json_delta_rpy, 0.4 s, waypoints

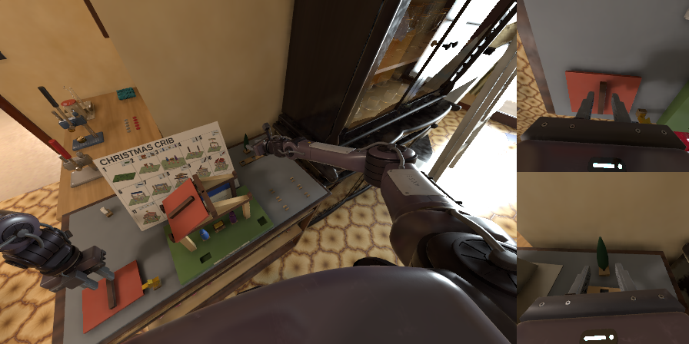R 754 -192 103, 79 35 -50, 41 -91 0, 46. L 343 401 70, -21 -6 -98, 29 -96 0, 32. Base. Head -18 50. Camera 129 -22 676, 60 -19 -77, -30 -95 0

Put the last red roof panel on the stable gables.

{"right": {"position": {"x": 0.0, "y": 0.3, "z": 0.1}}, "left": {"position": {"x": -6.9, "y": -3.2, "z": -27.8}, "rotation": {"roll": 0.1, "pitch": -0.2, "yaw": 0.6}}, "base": {"forward": 0.0, "left": 0.1, "turn_left": 0.0}}
